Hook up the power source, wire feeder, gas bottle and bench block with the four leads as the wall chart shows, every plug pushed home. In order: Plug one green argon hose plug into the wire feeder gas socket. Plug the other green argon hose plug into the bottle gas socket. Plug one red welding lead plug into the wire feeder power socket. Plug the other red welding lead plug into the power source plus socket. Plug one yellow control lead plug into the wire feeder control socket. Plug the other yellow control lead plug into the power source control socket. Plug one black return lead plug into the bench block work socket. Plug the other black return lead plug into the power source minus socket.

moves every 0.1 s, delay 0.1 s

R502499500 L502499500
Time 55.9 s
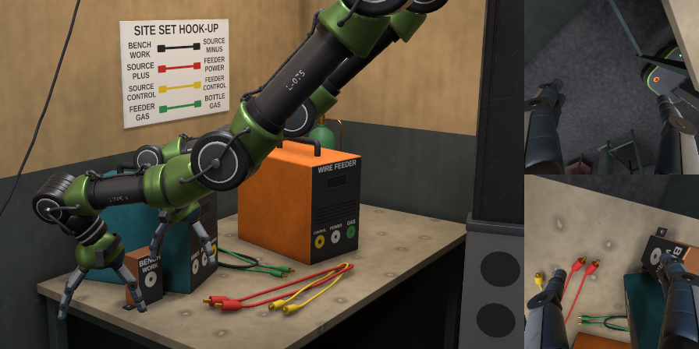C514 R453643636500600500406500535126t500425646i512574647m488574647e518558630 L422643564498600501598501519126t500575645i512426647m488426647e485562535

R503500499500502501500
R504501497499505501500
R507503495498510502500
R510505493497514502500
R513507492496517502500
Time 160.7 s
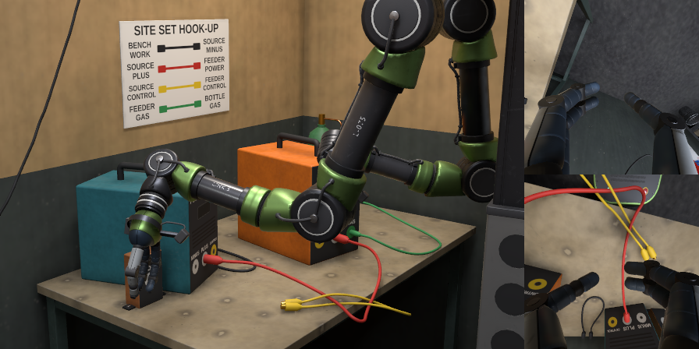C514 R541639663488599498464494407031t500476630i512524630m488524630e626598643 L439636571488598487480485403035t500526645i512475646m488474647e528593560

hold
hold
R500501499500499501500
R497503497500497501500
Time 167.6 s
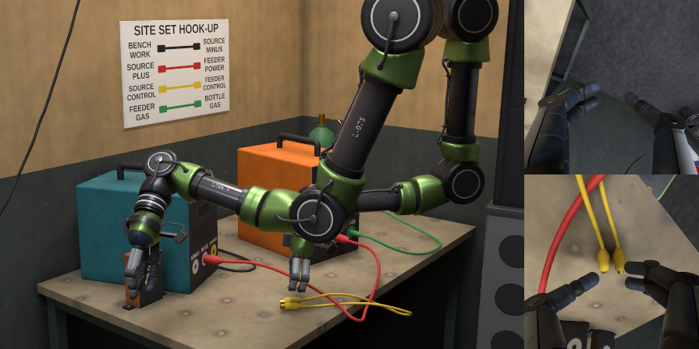C514 R518666642484598493508494400031t500476630i512524631m488524631e613599644 L438636571488598487480485403035t500526645i512475646m488474647e528593560

R502500501
R509504505500501500500
R517509511499503501500
R524513515499504502500
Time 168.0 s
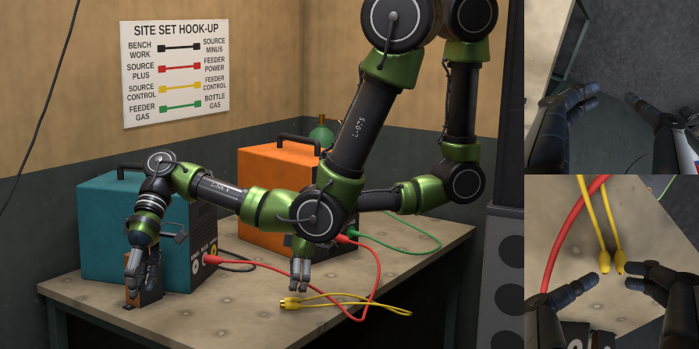C514 R521667644483598493507494400031t500476630i512524631m488524631e615599645 L438636571488598488480485403035t500526645i512475646m488474647e528593560

R525515517499504502500
R519517513
R511518508
R505517506500501500500
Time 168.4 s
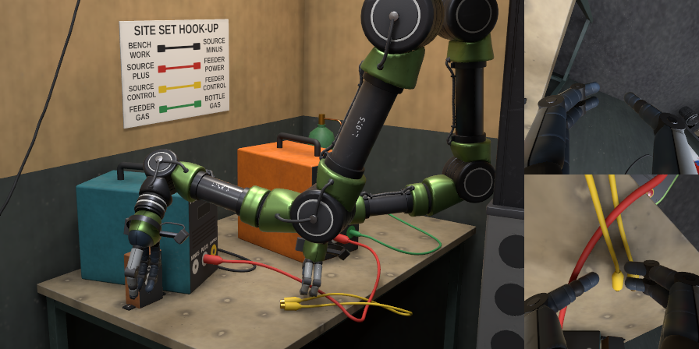C514 R527673648481598492503493400031t500476630i512524631m488524631e622598645 L439636571488598487480485403035t500526645i512475646m488474647e528593560

R502514508
R501509511
R500506513
R498504512
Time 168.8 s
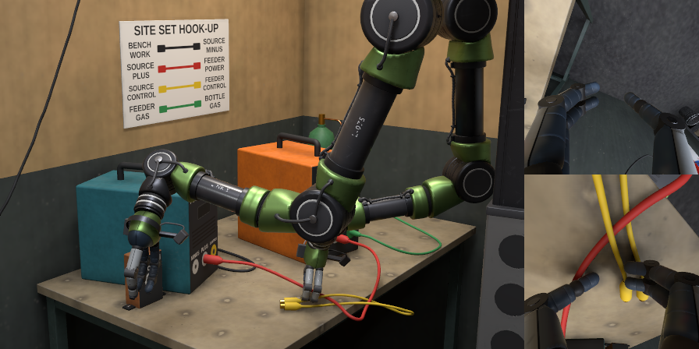C514 R527677651482598493503493400031t500476630i512524631m488524631e621598645 L438636571488598488480485403035t500526645i512475646m488474647e528593560

R495503511
R491502507
R487502502
R484501499
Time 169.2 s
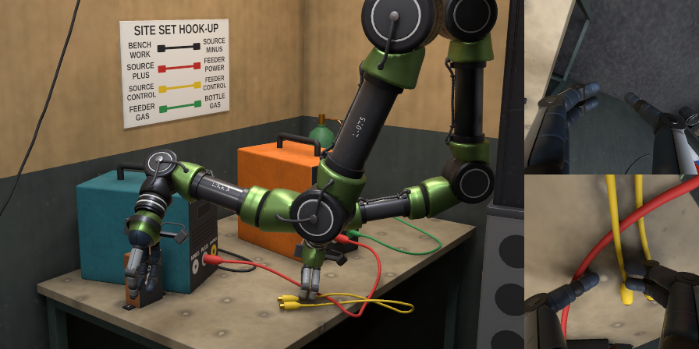C514 R525678654482598492503493400031t500476630i512524631m488523630e618599644 L439636571488598487480485403035t500526645i512475646m488474647e528593560

R484501497
R485500497m500500501
R487500497
R491500497
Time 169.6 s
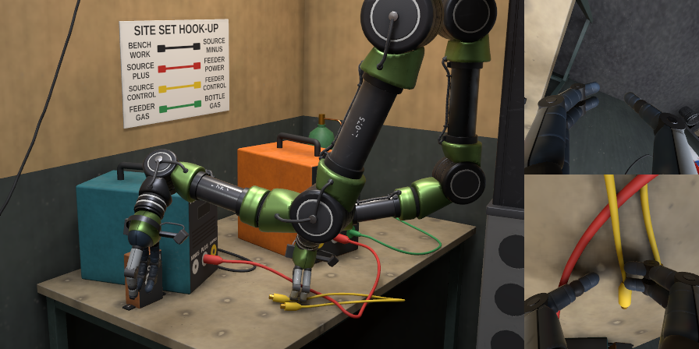C514 R519678653482598493503493400030t500476630i512524631m488523630e613599644 L438636571488598487480485403035t500526645i512475646m488474647e528593560

hold
R499500499t500499499m500501501
hold
Rt500499500
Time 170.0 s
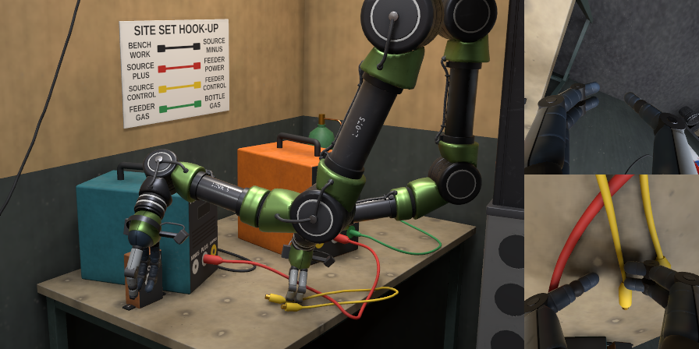C514 R518678653482598493503493400031t500475629i512524631m488523630e612599644 L438636571488598487480485403035t500526645i512475646m488474647e528593560

Rt500500501
R500496500m500501501
R499487499500500501500t500501500
R494480496499500503500t500501500
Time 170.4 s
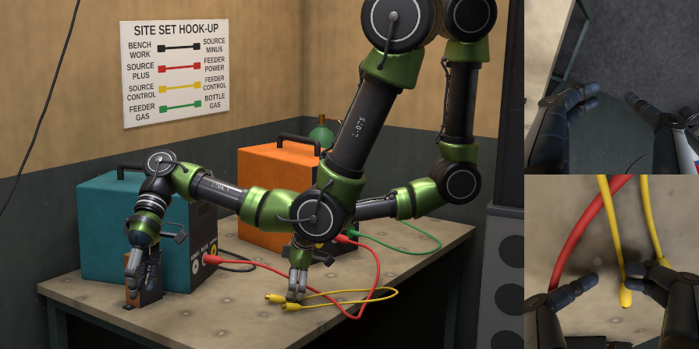C514 R518677653481598493503493400031t500475630i512524631m488523631e612599644 L438636571488598487480485403035t500526645i512475646m488474647e528593560

R485478491499499505500
R480480487498499507500
R478484486498498508500m500500499
R483488489498499506500
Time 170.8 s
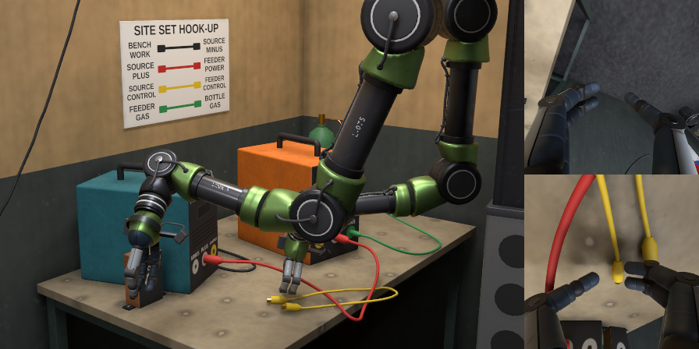C514 R512670649475596491504492400030t500476630i512524631m488524631e611599644 L438636571488598487480485403035t500526645i512475646m488474647e528593560

R490493493499499504500
hold
hold
hold
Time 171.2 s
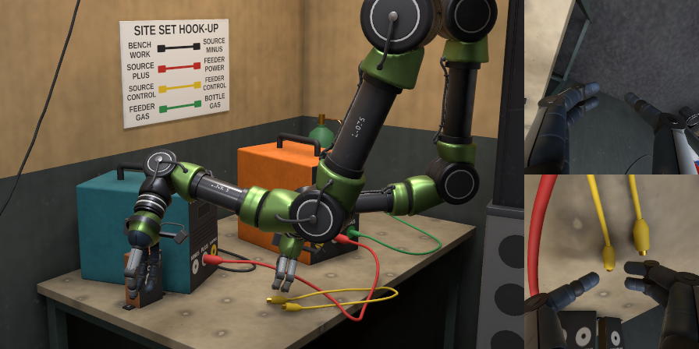C514 R509668648472595490505491401030t500476630i512524631m488523630e611599644 L438636571488598487480485403035t500526645i512475646m488474647e528593560

hold
R502505500500502498500
R502510499501503496500
R502515499501504495500
R502517499501503496500
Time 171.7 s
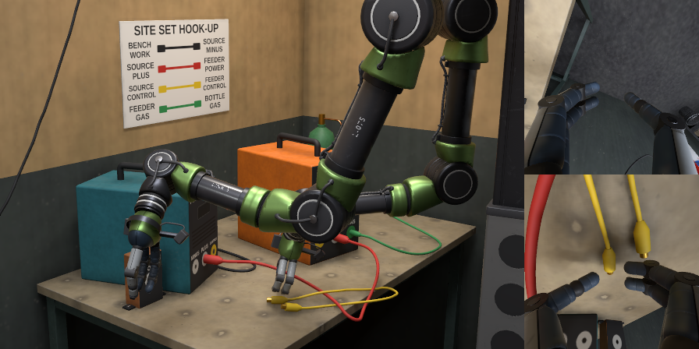C514 R509671647475596491502491400030t500476630i512524631m488523630e608599644 L438636571488598487480485403035t500526645i512475646m488474647e528593560

R502517501
R502515503
R502512504
R502510504
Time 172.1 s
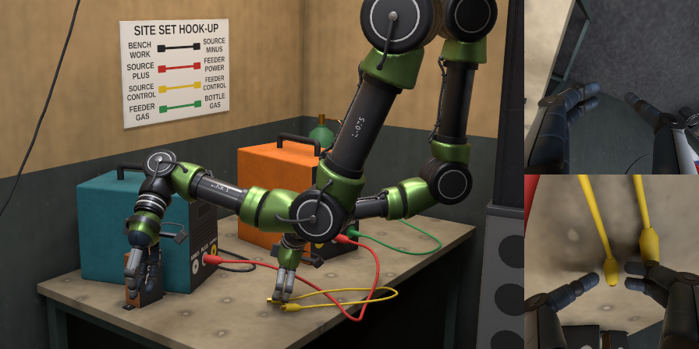C514 R510677648477597492501492400030t500476630i512524631m488523630e606599643 L438636571488598487480485403035t500526645i512475646m488474647e528593560

hold
R502505501
hold
hold
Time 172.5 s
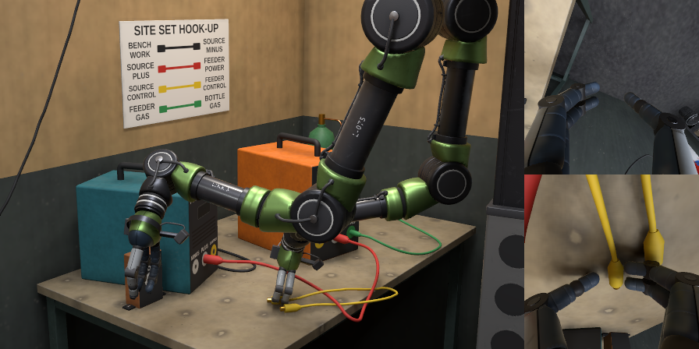C514 R510677649476597491501490400030t500476630i512523630m488523630e606599643 L439636571488598487480485403035t500526645i512475646m488474647e528593560

hold
Ri500500501
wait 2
R502501502i500500502
R502499504
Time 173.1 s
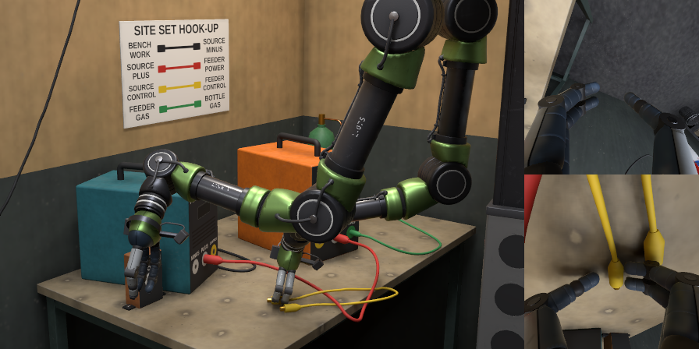C514 R509677649477597490501490400030t500476630i512523630m488523630e606599643 L439636571488598487480485403035t500526645i512475646m488474647e528593560

R502500506
R502501506502500500500
R501502504
R501503502i500499500
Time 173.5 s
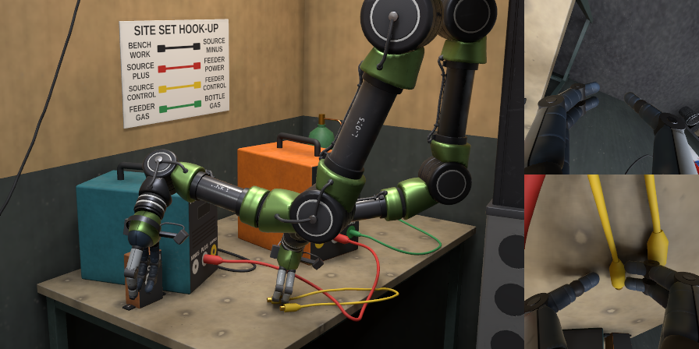C514 R510677651477597492501491400031t500476630i512524632m488524630e606599643 L438636571488598488480485403035t500526645i512475646m488474647e528593560

hold
R501501500i500499499
Rt500499500
hold
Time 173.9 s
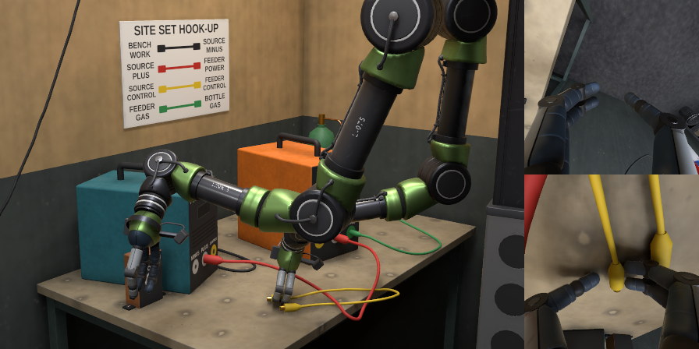C514 R510678651477597492501492400030t500476629i512523631m488523630e606599643 L438636571488598487480485403035t500526645i512475646m488474647e528593560

hold
hold
Ri500501500
hold
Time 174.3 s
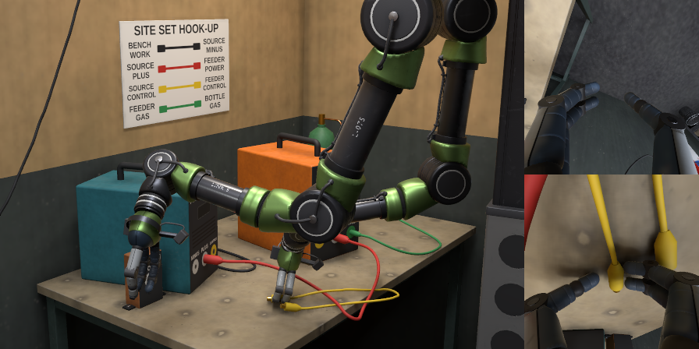C514 R510678651477597492501492400030t500476629i512523631m488523630e606599643 L438636571488598487480485403035t500526645i512475646m488474647e528593560

Rt500499501
hold
hold
hold
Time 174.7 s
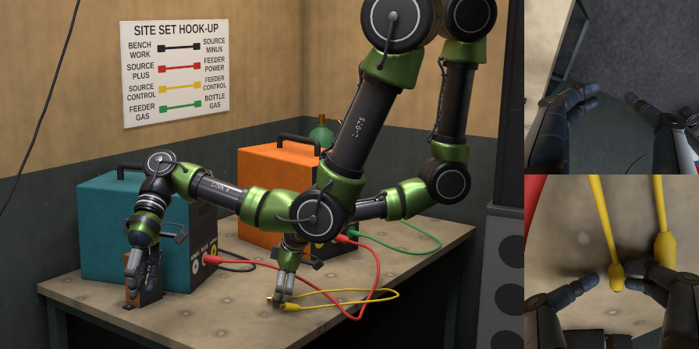C514 R510678651477597492501492400030t500476629i512524631m488524630e606599643 L438636571488598488480485403035t500526645i512475646m488474647e528593560

Rt500498501
hold
hold
Rt500499501i500499500m500499500
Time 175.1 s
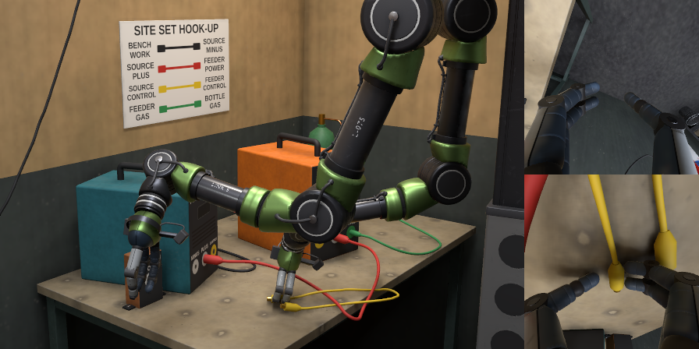C514 R510678651477597492501492400030t500476629i512524631m488523630e606599643 L438636571488598488480485403035t500526645i512475646m488474647e528593560

R502502500t500501500i500498499
R502503500t500505498i500496498m500496499
R503504500t500512494i500491496m500492497
R502503500t500517490i500487494m500487494
